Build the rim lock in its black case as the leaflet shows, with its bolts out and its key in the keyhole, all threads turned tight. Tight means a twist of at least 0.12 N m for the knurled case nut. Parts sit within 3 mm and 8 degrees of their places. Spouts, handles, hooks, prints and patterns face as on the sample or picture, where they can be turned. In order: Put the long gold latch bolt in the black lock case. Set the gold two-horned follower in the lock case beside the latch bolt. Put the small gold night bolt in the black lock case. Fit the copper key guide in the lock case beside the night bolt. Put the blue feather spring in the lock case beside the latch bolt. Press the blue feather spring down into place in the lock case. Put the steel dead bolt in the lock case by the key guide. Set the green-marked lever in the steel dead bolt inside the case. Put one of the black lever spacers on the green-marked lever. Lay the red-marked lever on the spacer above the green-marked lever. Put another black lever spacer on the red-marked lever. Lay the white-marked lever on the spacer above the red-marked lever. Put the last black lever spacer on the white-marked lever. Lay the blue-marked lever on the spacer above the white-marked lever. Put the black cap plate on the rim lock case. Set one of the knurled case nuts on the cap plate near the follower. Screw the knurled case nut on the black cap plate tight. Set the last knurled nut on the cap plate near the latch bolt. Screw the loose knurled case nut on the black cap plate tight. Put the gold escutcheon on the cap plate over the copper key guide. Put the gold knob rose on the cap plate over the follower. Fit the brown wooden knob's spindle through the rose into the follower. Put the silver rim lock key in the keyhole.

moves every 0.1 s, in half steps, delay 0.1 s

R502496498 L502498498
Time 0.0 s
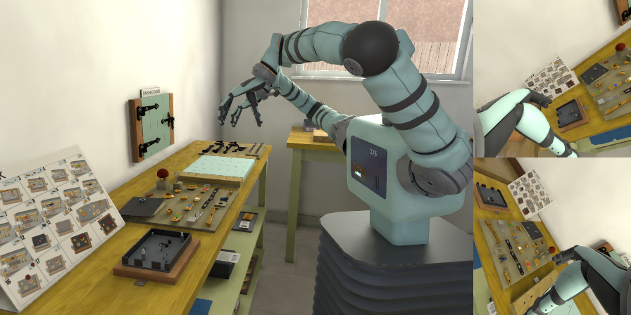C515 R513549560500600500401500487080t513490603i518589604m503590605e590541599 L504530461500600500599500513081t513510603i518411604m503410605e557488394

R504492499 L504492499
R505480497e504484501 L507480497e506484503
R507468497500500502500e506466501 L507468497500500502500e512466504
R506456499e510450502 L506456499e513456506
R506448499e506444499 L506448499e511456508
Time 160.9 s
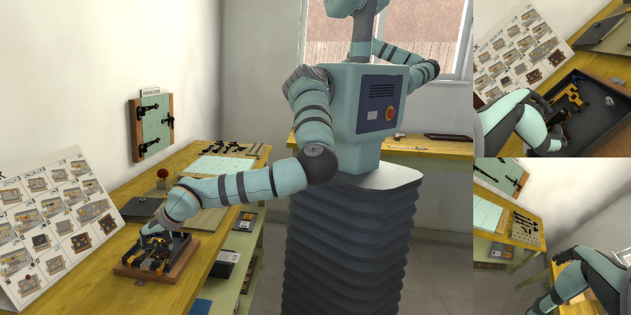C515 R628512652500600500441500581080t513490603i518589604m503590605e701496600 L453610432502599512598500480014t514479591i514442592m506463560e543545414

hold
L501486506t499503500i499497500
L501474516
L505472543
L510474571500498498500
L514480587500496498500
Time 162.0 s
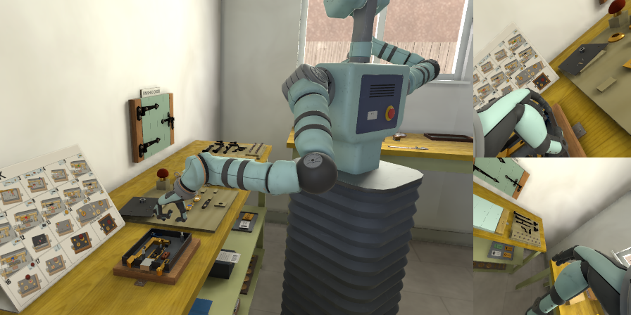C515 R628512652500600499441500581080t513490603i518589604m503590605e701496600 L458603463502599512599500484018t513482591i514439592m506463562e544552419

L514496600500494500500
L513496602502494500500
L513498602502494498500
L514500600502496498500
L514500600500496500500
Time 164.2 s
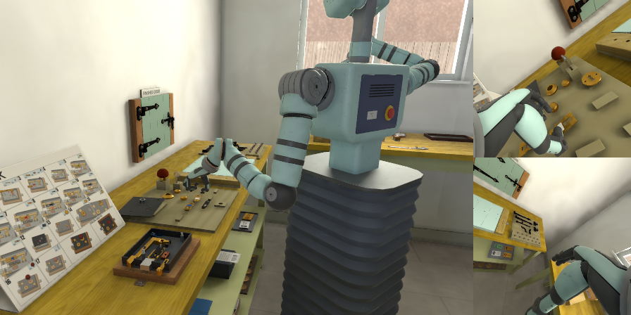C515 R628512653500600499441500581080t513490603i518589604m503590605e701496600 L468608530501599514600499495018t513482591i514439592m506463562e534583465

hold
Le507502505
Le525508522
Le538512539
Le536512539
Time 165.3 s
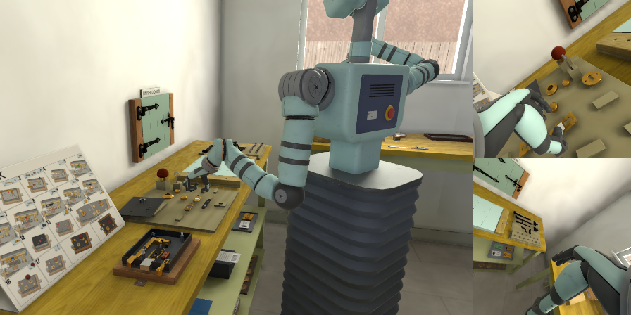C515 R628512653500600499441500581080t513490603i518589604m503590605e701496600 L468608530501599514600500495018t513482591i514439592m506463562e541585471

L498528500e479492466
L498528498e486494475
L499516496
L500502498
hold
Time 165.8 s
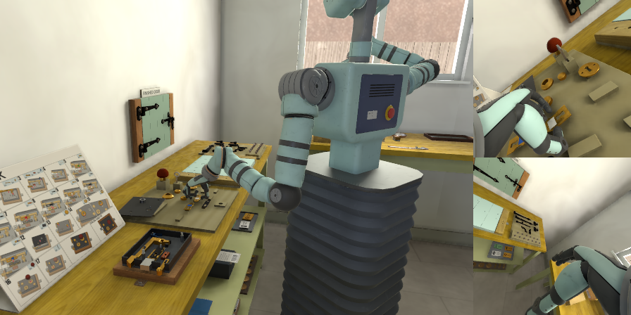C515 R628512653500600499441500581080t513490603i518589604m503590605e701496600 L468615530500599514600500496018t513482591i514440592m506463562e537583466

hold
L498498500t501497500i501503500
L496498499t501495500i501505500
Li501505500
L496498497i500505500
Lt500498500i500505500
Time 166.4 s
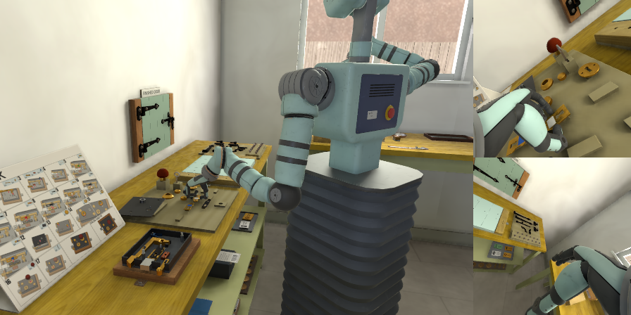C515 R628512653500600499441500581080t513490603i518589604m503590605e701496600 L468615530500599514600500496012t514478591i515443592m506463562e537583466

Li500505500
Lt499502499i500501499
Lt500499499i501502498m500500499
Lt500498499i500503498m500500497
Lt501496499i501504499
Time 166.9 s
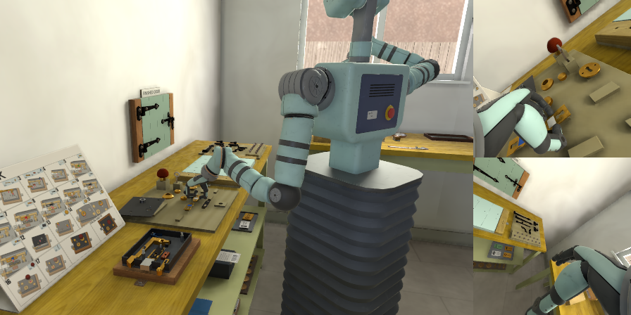C515 R628512653500600499441500581080t513490603i518589604m503590605e701496600 L467615530500599514600500496011t514478590i515447591m506463562e537583466

Lm500500497
L498488498t501497499m500500497
L499478494500504500500t500497499i500504499
L496468475500516500500m500500497
L492462452500532500500
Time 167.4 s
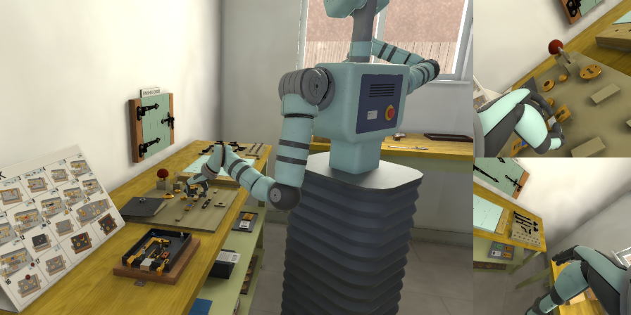C515 R628512653500600499441500581080t513490603i518589604m503590605e701496600 L467613530500599514600500494008t515476590i515448592m506463557e537583465

L489464435500548498500
L487472423500558498500
L489480423500564500500
L490484429500566500500
L489486435500564500500
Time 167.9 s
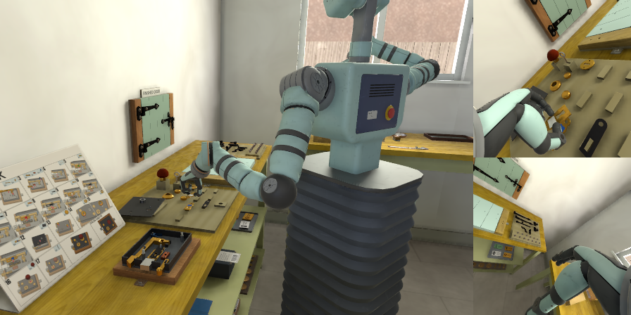C515 R628512652500600499441500581080t513490603i518589604m503590605e701496600 L465605513506599511587500451008t515476591i515448592m506463555e527568438

L490488438500562500500e458406436
L490490439500564498500e465420456
L489492443500564498500e469444477
L489492445500562500500
L491492448502564500500
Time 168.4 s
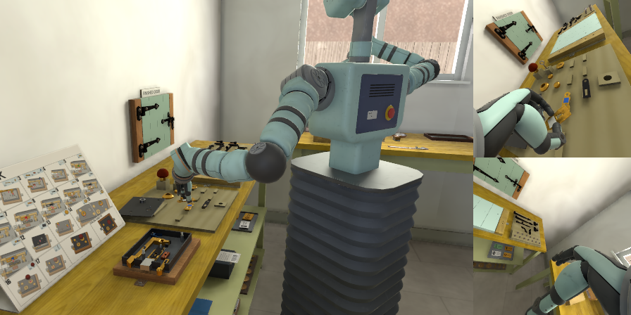C515 R628512652500600499441500581080t513490603i518589604m503590605e701496600 L463603496512599505543499410008t515476591i515448592m506463555e517546423

L493494448502564500500
L493494448500564500500
L494496448498564500500
L494496448500564500500
L494496448500564500500
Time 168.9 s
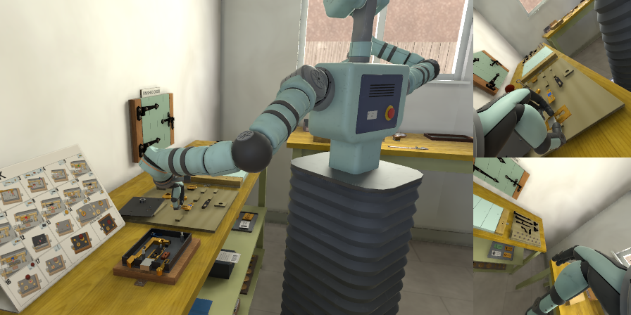C515 R628512652500600499441500581080t513490603i518589604m503590605e701496600 L460602481512599499484501401008t515476591i515448592m506463555e509541424

L494498448498564502500
L495498446498564502500
L495498444498564500500
L494500442498566500500
L494500440498566502500
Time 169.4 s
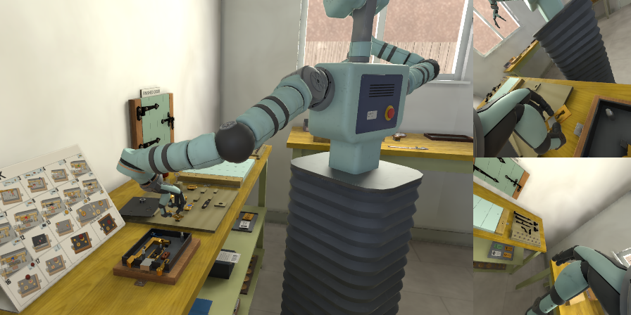C515 R628512652500600499441500581080t513490603i518589604m503590605e701496600 L458601466509599493431501428008t515476591i515448592m506463555e500537429

L494500438498564502500
L495502436498564500500
L494504430496564499500
L492506426496564501500
L493510424498560502500
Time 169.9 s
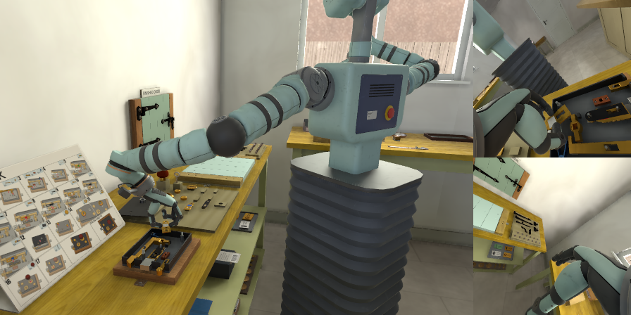C515 R628512652500600499441500581080t513490603i518589604m503590605e701496600 L456602448503599490402501480008t515476591i515448592m506463555e495535433

L492514426498552502500
L495518446498534502500e512516498
L499520469498518502500e506514501
L500512488
L500502498
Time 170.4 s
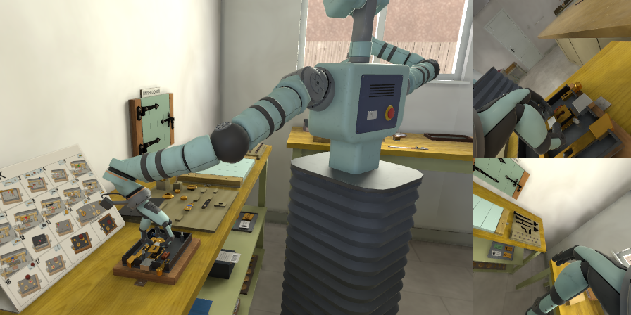C515 R628512652500600500441500581080t513490603i518589604m503590605e701496600 L453607432498600491402500519008t515476591i515448592m506463555e498539432

L502498500498500500500
L502498500
hold
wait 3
L502496502
hold
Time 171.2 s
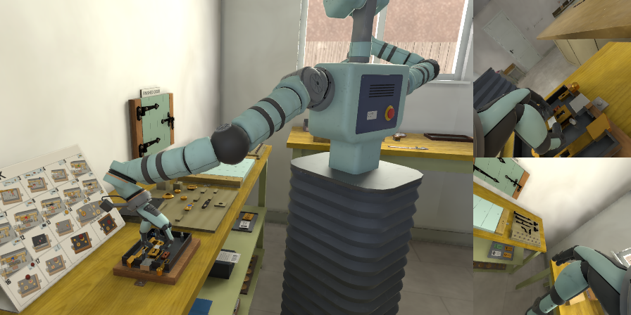C515 R628512652500600499441500581080t513490603i518589604m503590605e701496600 L454608432498599489402500520008t515476591i515448592m506463555e498539432

hold
hold
L502498500498500500500
hold
L502502502498500502500
L502506502
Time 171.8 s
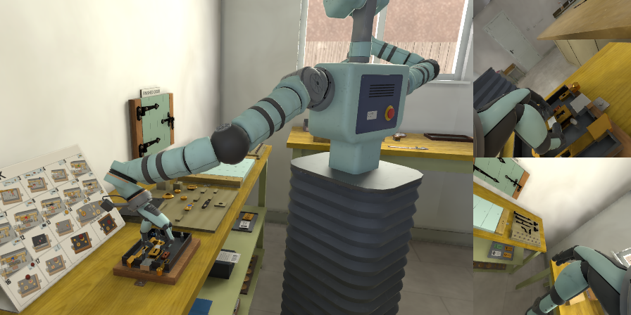C515 R628512652500600499441500581080t513490603i518589604m503590605e701496600 L454608432498599489402500520008t515476591i515448592m506463555e498539432

L500506500
L500506500
hold
hold
hold
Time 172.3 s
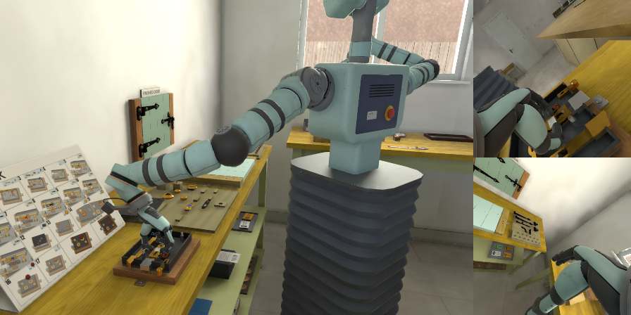C515 R628512652500600499441500581080t513490603i518589604m503590605e701496600 L454610432497599488402500520008t515476591i515448592m506463555e498541433

Lt500499499i500502499
Lt500500499i500501500
Lt500501500i500499500
Lt500502500i500498500
Lt500503500i500497500
Lt499504500i499496500
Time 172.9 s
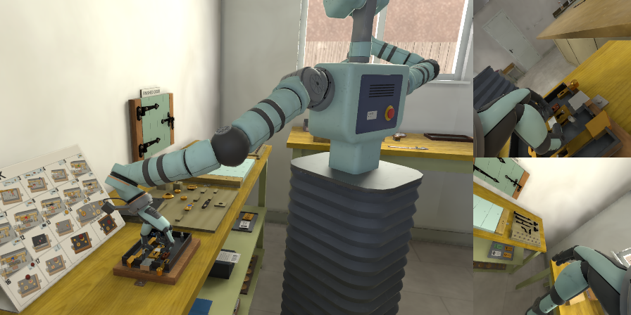C515 R628512652500600499441500581080t513490603i518589604m503590605e701496600 L454610432497599488402500520010t515477591i515447592m506463555e498541433

Li499494500m500500503
Lm500500505
Li500497499
Lm499500504
Lm499500503
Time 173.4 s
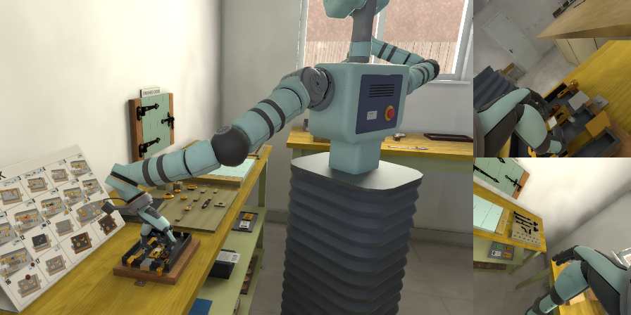C515 R628512652500600499441500581080t513490603i518589604m503590605e701496600 L454610432497599488402500520017t514481591i514440592m506463560e498541433

hold
hold
L503486507t500499500i500501500
L507474517t500496499i500503499m500500499
L513470543t500499500i500501500m501500500
L519472568t500497499i500502499m500500499
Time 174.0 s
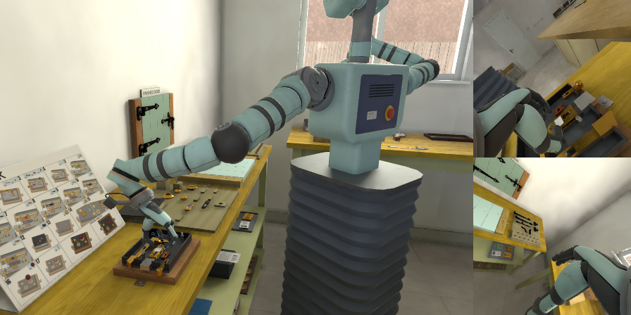C515 R628512652500600499441500581080t513490603i518589604m503590605e701496600 L455606435497599488402500520014t514479590i514442591m505463562e498538432

L524478587t501500500i500500501m500500501
L528484598500498498500t500499500i500501500
L528488600t500498500i500503500m500500498
L528490600t500501500i500500501m500500501
L527492602m500500501e479510529
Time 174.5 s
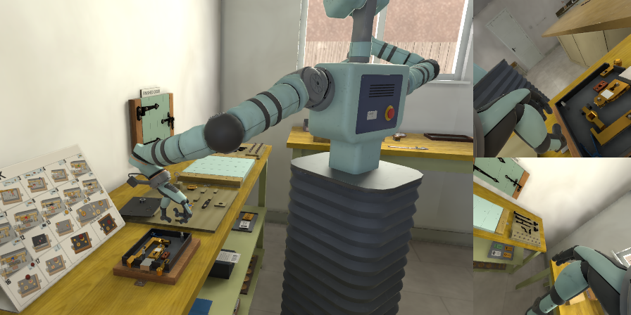C515 R628512652500600499441500581080t513490603i518589604m503590605e701496600 L462602460497599487402500519012t514477590i514444591m505463561e494533433

L527494602e478518535
L528496600i500499500e475520540
L527498602500498500500e474522546
L527498602e475524553
L528500600
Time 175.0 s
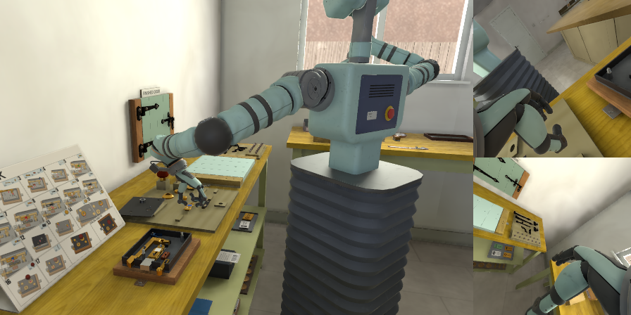C515 R628512652500600499441500581080t513490603i518589604m503590605e701496600 L469602484497599486402500519014t514479590i514442592m505463563e488537443

L528504600
L528508598
L526510589
L522514577
L514518549
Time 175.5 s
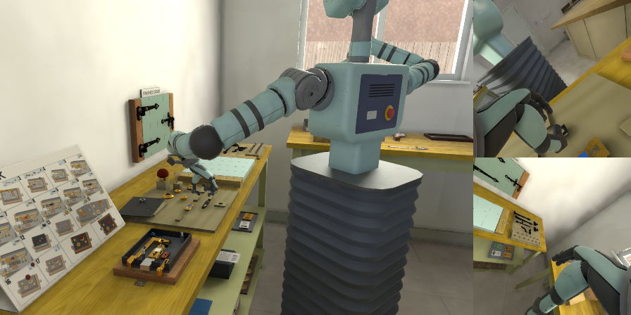C515 R628512653500600499441501581080t513490603i518589604m503590605e701496600 L477605513498599486402500519014t514479590i514442592m505463563e482545461

L508518524
L503510507
hold
hold
hold
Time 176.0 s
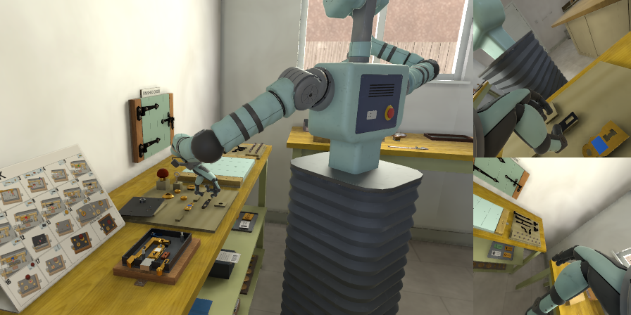C515 R628512653500600499441500581080t513490603i518589604m503590605e701496600 L478608519497599487402500519014t514479590i514442592m505463563e483549467

hold
hold
hold
L501498496
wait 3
L502512498e510516504
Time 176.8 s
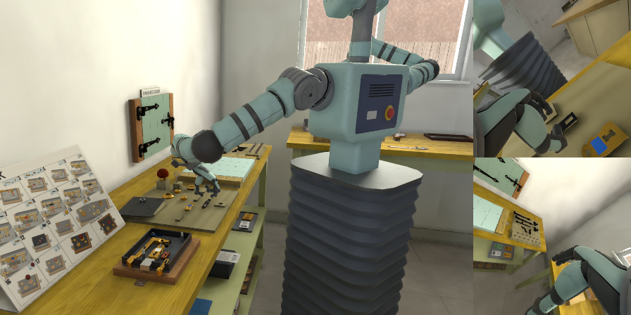C515 R628512653500600499441500581080t513490603i518589604m503590605e701496600 L478608518497599487402500519014t514479590i514442592m505463563e483549467

L502526498
L502528498
L500524498
L500514498
hold
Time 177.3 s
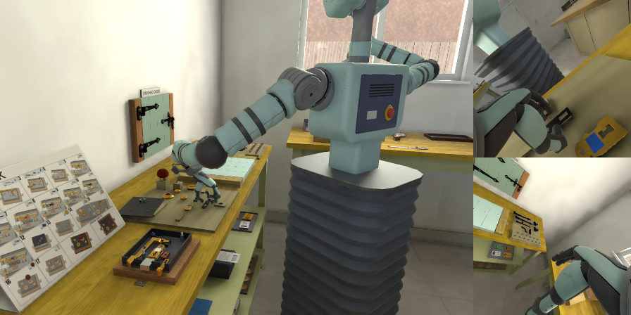C515 R628512653500600499441500581080t513490603i518589604m503590605e701496600 L478614518498599487402500519014t514479590i514442592m505463563e486554468

hold
hold
Lt500496501i500505500
L502498498
Li501505500
L502496498i501505500
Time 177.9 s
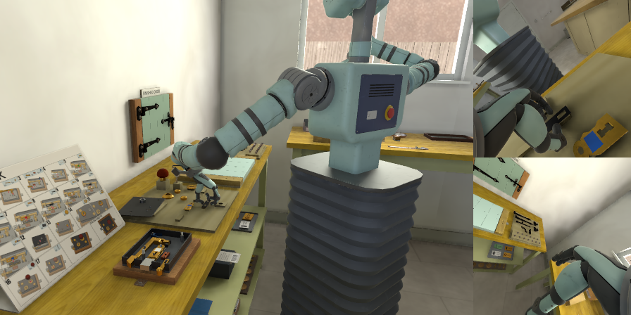C515 R628512653500600499441500581080t513490603i518589604m503590605e701496600 L478615518497599487402500519012t514478590i514444592m505463563e486554468

Lt500502500i501505500
L502498498t500502499i500505500
Li500505499
Li500506500
hold
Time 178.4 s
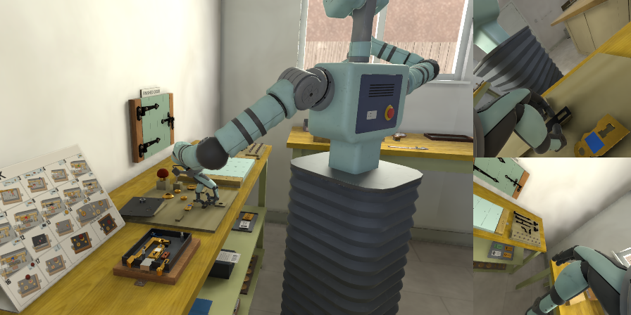C515 R628512653500600499441501581080t513490603i518589604m503590605e701496600 L479615518497599487402500519008t514478591i515451592m505463563e486554468

Lt500498499i500501499
L500496498t500495499i500502498m500500498
L500490498m500500497
L499480494i501503498
L495466479m500500497
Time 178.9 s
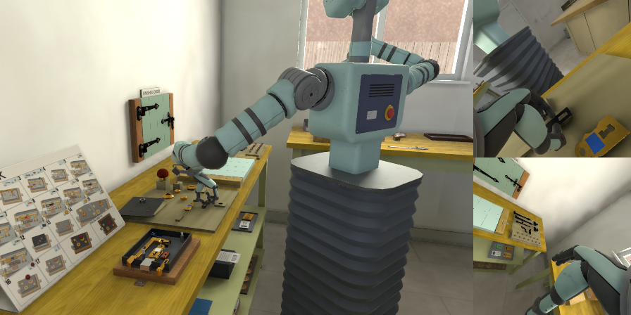C515 R628512653500600499441501581080t513490603i518589604m503590605e701496600 L479614518497599487402500519006t514477591i515453592m505463561e486554468

L491458458m500500497
L483460430
L477466407
L473474396m500500498e514460427
L471478394500502498500e519464432
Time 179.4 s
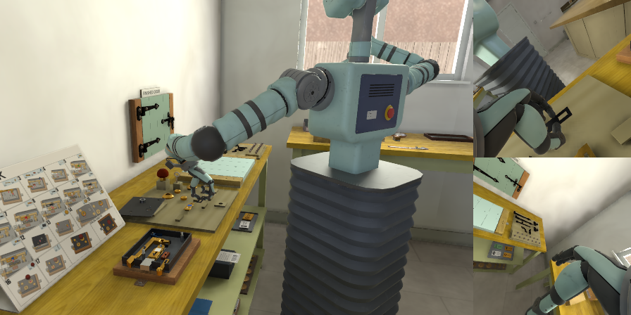C515 R628512653500600499441501581080t513490603i518589604m503590605e701496600 L475605504497599487402500518006t514476591i516452592m505463557e484544455

L473484394
L473488394500502500500
L473490394500502500500
L471494394500502500500
L471498394500502500500e529488462
